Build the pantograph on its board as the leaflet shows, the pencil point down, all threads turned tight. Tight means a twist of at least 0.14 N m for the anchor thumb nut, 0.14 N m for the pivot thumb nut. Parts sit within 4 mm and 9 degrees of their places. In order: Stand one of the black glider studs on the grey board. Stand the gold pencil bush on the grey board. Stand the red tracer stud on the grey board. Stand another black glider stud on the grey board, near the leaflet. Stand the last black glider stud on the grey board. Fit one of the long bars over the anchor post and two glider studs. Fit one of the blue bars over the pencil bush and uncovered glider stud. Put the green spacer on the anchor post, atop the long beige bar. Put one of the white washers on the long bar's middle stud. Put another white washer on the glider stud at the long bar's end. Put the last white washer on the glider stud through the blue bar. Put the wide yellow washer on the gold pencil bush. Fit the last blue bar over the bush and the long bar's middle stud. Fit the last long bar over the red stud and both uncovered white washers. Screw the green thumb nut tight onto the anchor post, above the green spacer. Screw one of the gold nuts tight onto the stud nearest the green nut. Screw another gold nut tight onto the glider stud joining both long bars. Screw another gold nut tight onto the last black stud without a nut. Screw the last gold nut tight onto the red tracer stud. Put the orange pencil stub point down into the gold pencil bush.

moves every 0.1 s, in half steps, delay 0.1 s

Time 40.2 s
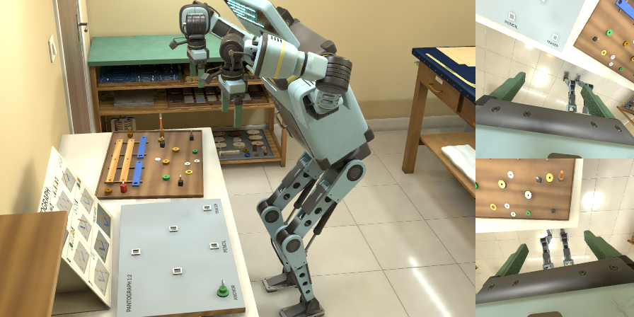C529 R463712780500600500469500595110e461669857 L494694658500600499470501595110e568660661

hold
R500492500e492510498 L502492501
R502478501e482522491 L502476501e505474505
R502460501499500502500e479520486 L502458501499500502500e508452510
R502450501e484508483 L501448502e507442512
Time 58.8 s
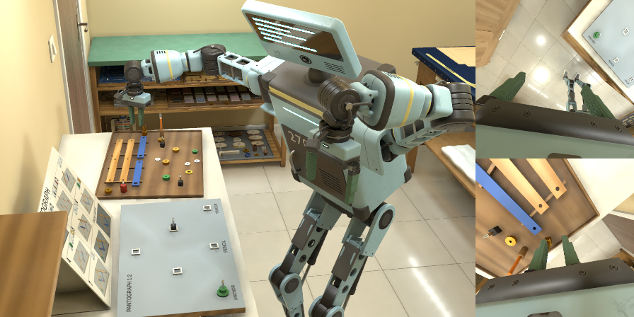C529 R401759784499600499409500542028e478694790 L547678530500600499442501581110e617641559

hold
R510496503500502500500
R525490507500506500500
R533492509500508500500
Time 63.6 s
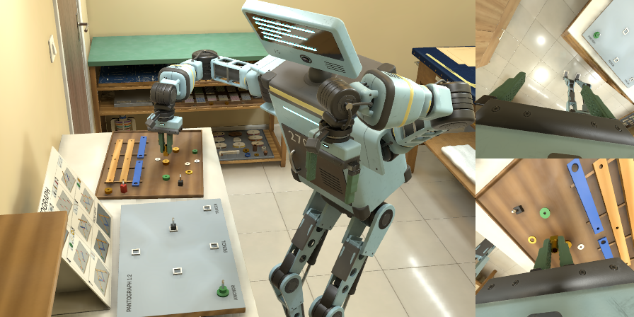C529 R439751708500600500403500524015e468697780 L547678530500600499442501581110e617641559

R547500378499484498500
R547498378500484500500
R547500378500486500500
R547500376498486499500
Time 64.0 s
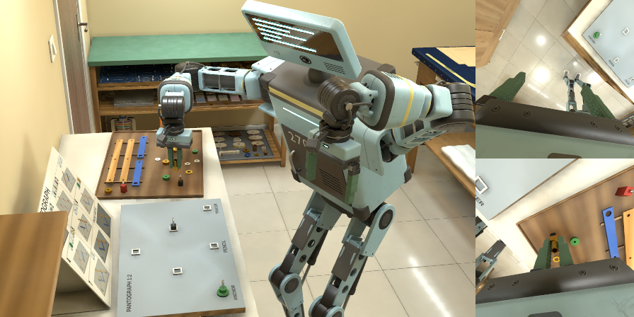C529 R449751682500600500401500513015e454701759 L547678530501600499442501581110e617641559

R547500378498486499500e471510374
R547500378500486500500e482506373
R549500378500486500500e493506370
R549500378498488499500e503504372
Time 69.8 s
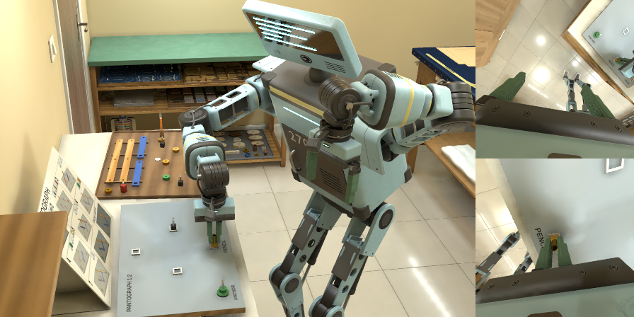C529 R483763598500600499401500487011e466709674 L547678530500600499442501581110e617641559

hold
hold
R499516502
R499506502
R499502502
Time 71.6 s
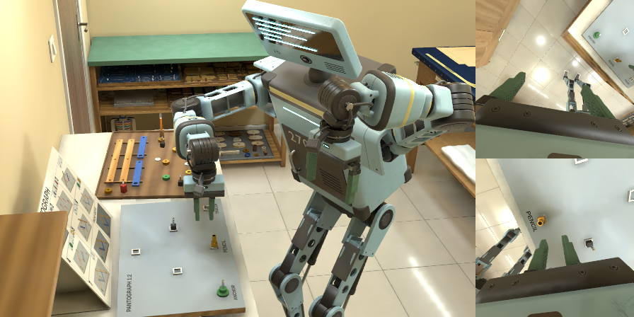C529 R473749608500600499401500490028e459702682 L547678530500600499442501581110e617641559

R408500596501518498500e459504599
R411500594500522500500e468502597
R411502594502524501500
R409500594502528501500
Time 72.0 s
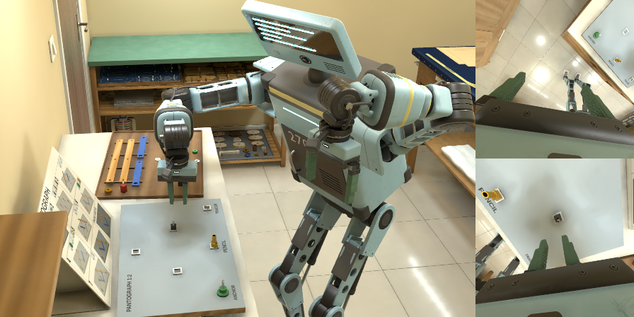C529 R453748628500600498400500504028e450702704 L547678530500600499442501581110e617641559

R409502594502528501500
R409502594500528500500
R408500596500528500500e497492580
R410500596502528501500e501488573
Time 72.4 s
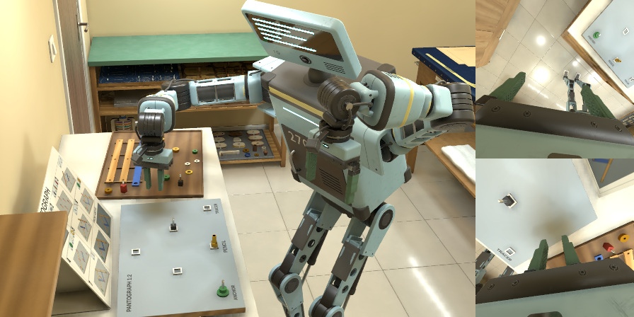C529 R433749649500600498403500525028e447703723 L547678530500600499442501581110e617641559

R411500594502526501500e504494561
R412506590500524500500e506496553
R417514586500520500500
R434528569500516500500
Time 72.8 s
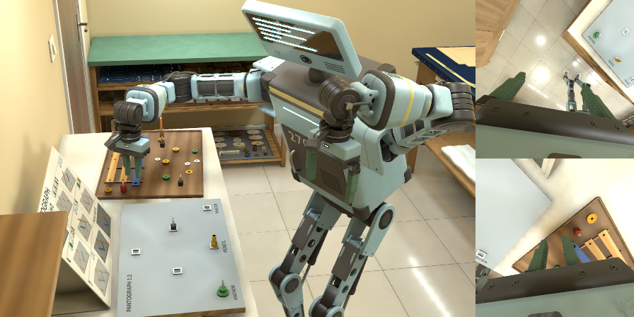C529 R413749669500600499410501543028e448701737 L547678530500600499442501581110e617641559

R454542548502514501500
R474542526
R489534510500504500500
R498520501
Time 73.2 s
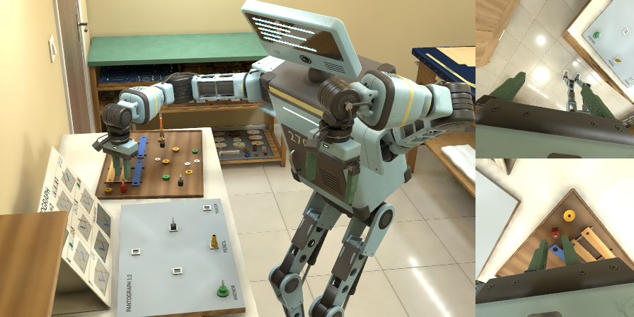C529 R404757678500600499414501550028e449703742 L547678530500600499442501581110e617641559

hold
hold
R500516500
R500532500499498502500
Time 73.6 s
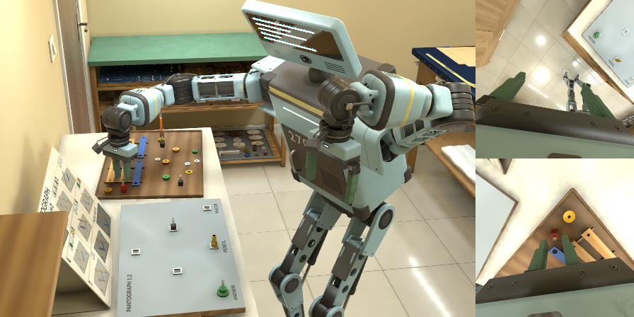C529 R404759678500600499414501551028e449704742 L547678530500600499442501581110e617641559

R500540500
R500534500
R502528501
R500518500
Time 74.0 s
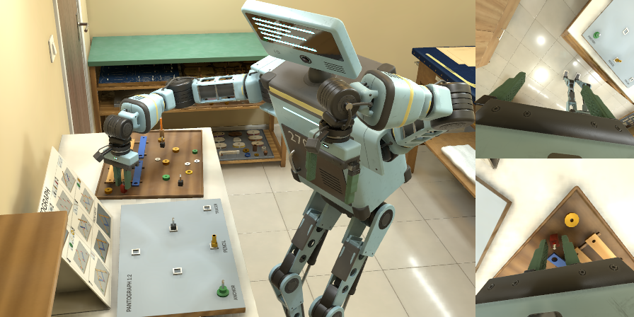C529 R404766678500600499414500550028e449707742 L547678530500600499442501581110e617641559

R500510500
hold
hold
R500498500500500500480
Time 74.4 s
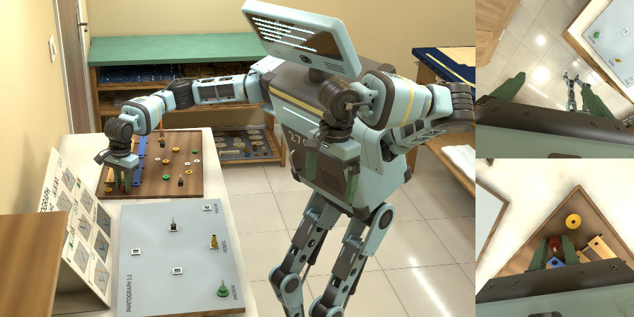C529 R404769678500600499414500550028e450709742 L547678530500600499442501581110e617641559

hold
R500500500
hold
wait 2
R502476501
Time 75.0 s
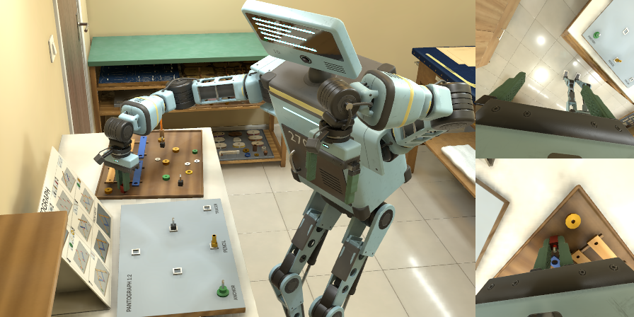C529 R404769678499600499414500550015e450708742 L547678530500600499442501581110e617641559

R509450496500496500500e497474505
R533432484500490500500
R563428471501484498500
R592444458501478498500
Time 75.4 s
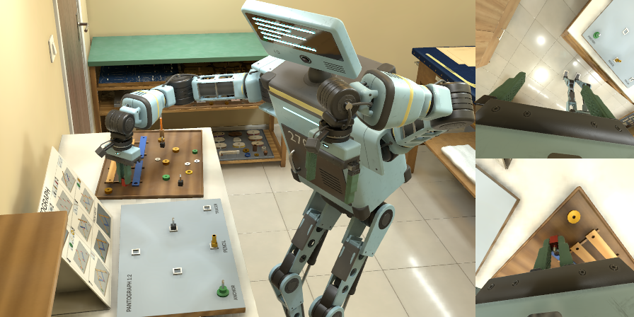C529 R408760677499600499412500547015e449704743 L547678530500600499442501581110e617641559

R610466451500472500500
R622484446500468500500
R625494444501466498500e495500474
R625500444501466498500e492500461
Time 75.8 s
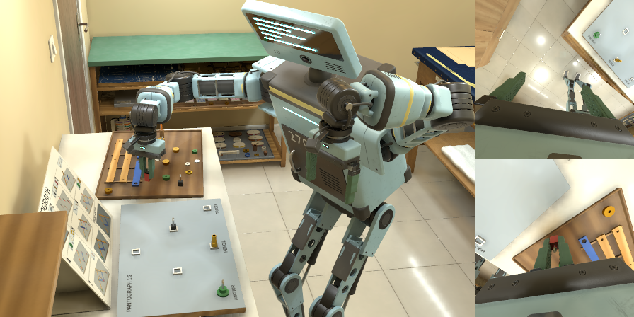C529 R430751667499600499404499529015e449703743 L547678530500600499442501581110e617641559

R625500444501464498500
R622502447501466498500
R615500448501470498500
R599506456501474498500
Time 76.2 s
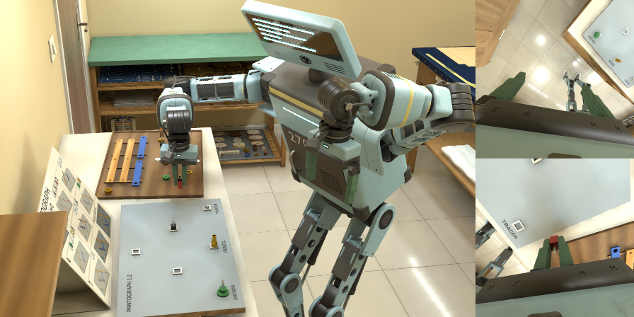C529 R457751655500600499400500503015e447704732 L547678530500600499442501581110e617641559

R578512465500480500500
R549520478498488499500
R525524490498494499500
R509516496e501502496
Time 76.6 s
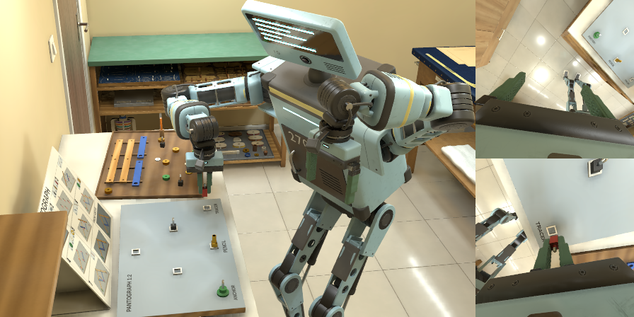C529 R474753648500600500401500488015e448707721 L547678530500600499442501581110e617641559

R501506498500498500500
R498500499
hold
hold
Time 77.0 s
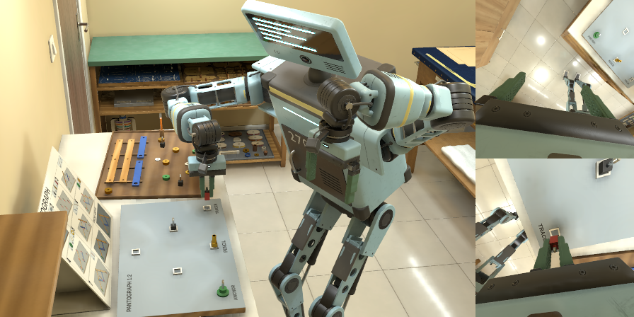C529 R476756647500600499401500486015e448707720 L547678530500600499442501581110e617641559

hold
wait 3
R498514501503500503500
R498528501506500508500
R498530501509500513500
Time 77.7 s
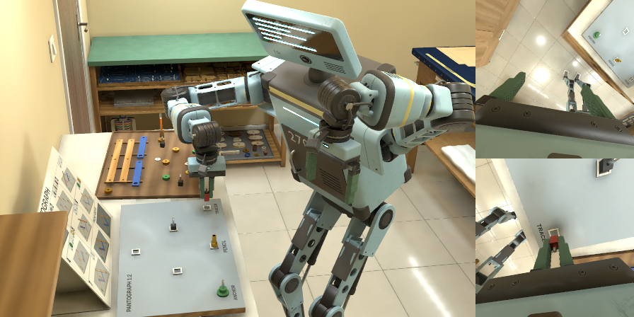C529 R475758648498600501401498486015e448708720 L547678530500600499442501581110e617641559

R498524501510500515500
R500518500512500516500
R500514500512500516500
R501508498508500510500
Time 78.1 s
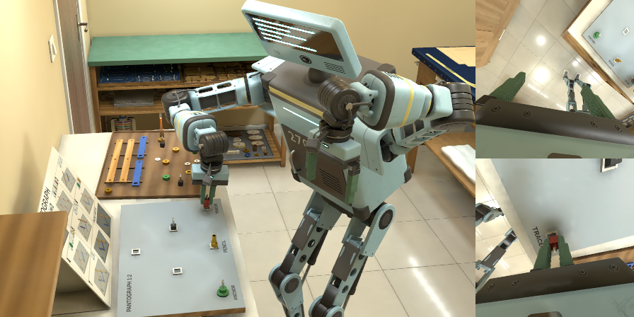C529 R475763648487599509402489486015e449709714 L547678530500600499442501581110e617641559

R501504496
R502502494
R503500495
R507500496
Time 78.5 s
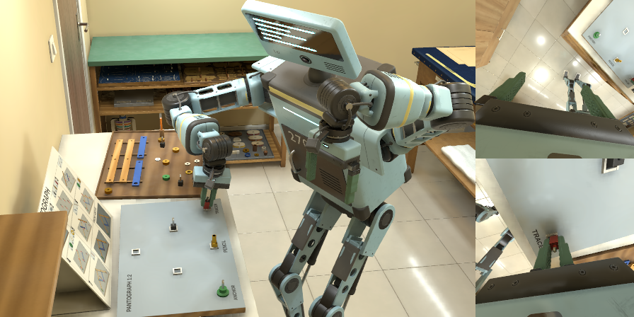C529 R475764647484598511402486486015e449709710 L547678530500600499442501581110e617641559

R509502498499500498500
R506504500492500490500
R500504500484500481500
R498506501481500478500
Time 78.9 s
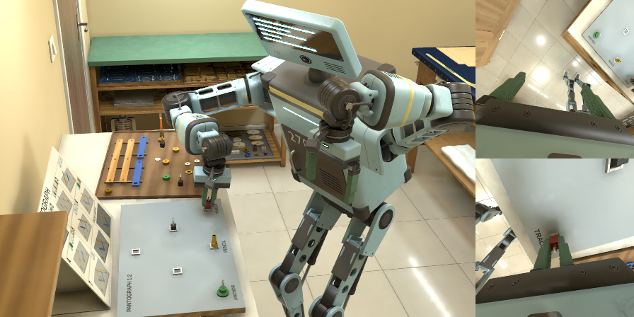C529 R476764647489599509402490486015e449710711 L547678530500600499442501581110e617641559

R496508501484500481500
R498506501493500488500
R500502500497500495500
R500500500
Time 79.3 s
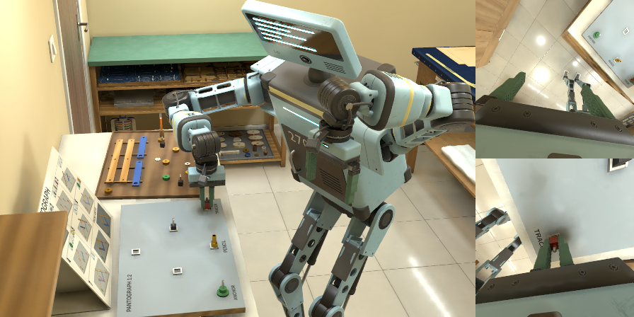C529 R475765647500600500401500486015e449712720 L547678530500600499442501581110e617641559

hold
R500500500500500500510
hold
hold
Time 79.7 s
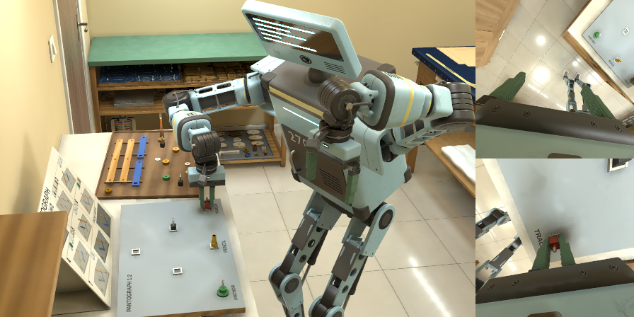C529 R475765647500600499401500486024e449712721 L547678530500600499442501581110e617641559

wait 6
R500502500
hold
hold
hold
R500476500
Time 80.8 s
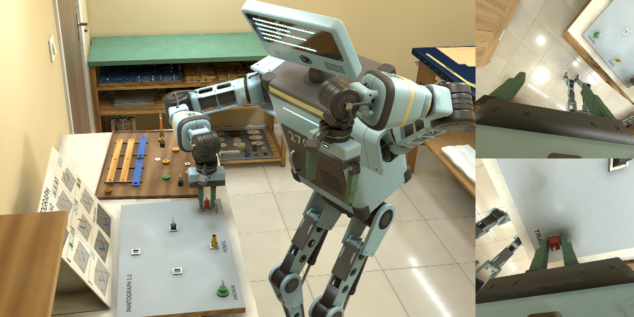C529 R475765647500600499401500486025e449713721 L547678530500600499442501581110e617641559

R496454507500502500503
R480450538500506500500
R460460572500508500500e496470584
R445478599500514500500e505472615
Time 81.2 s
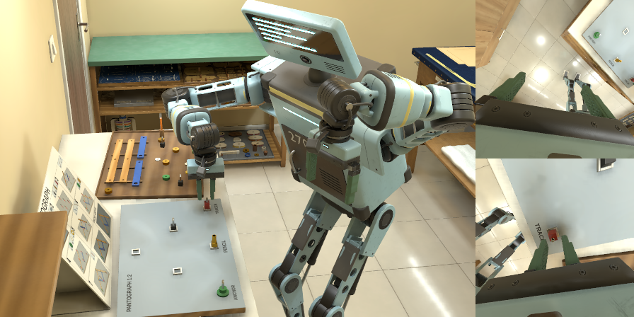C529 R475759649500600499401500487028e448709724 L547678530500600499442501581110e617641559

R438492610500520500500e516478626
R437500612500522500500e528484628
R441500606500522500500e538482616
R449506592502520501500
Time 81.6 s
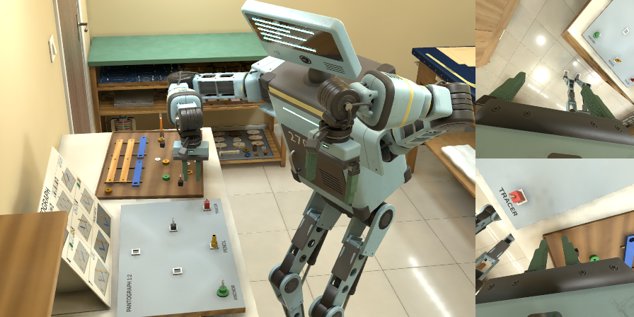C529 R462755670500600499400500499028e451704751 L547678530500600499442501581110e617641559

R460512572502516501500
R474520545502510501500
R486522521500506500500
R496516507
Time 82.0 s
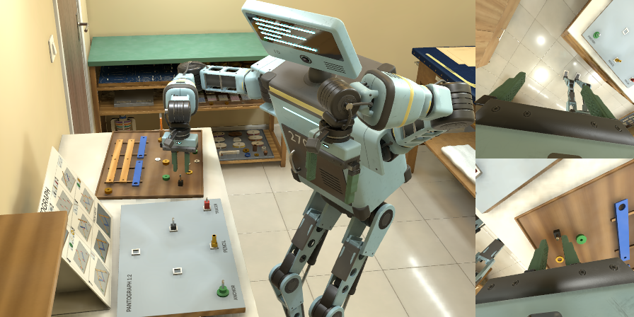C529 R452757689500600499401500513028e458702767 L547678530500600499442501581110e617641559

hold
hold
R500500500
R498504499
R500516500500498500500
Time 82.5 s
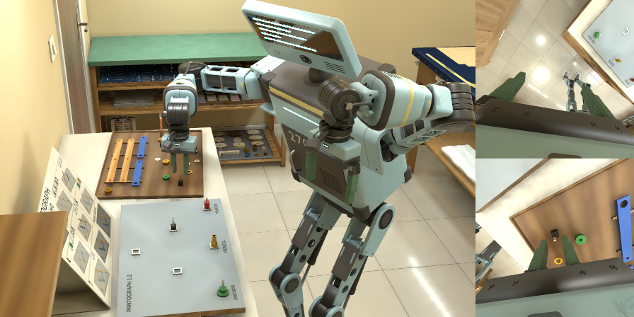C529 R451759690500600499401500515028e459702768 L547678530500600499442501581110e617641559

R500530500500494500500
R500538500
R500536500
R500526500
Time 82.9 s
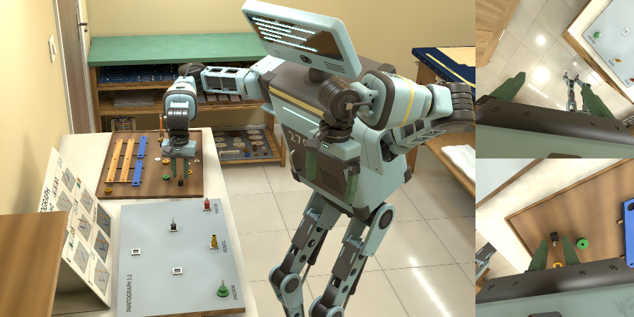C529 R451764690500600499401500512028e459704767 L547678530500600499442501581110e617641559

R502518501
R500510500
hold
hold
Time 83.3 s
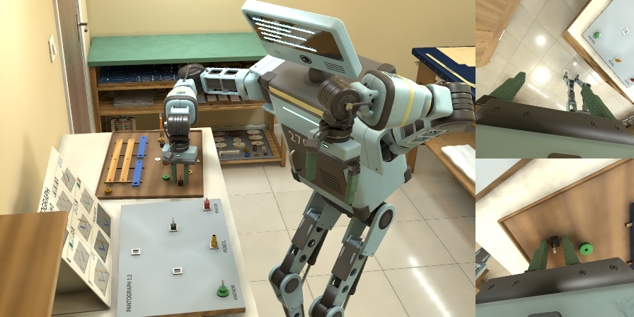C529 R451769690500600499401500512028e459705767 L547678530500600499442501581110e617641559

R502500501500498500480
hold
hold
hold
